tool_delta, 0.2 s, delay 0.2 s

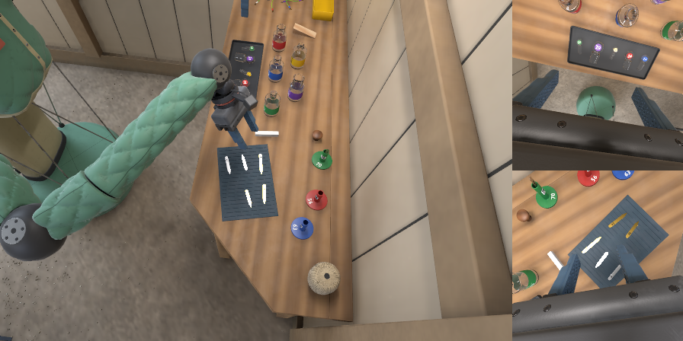R 14 722 463, 41 87 -26, -44 -5 -90, 55. L 5 625 878, 0 100 0, -11 0 -99, 110. Camera 880, 4 89 45, 100 -5 0

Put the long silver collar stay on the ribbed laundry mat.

R559418541497516510481 L500499500500500500500
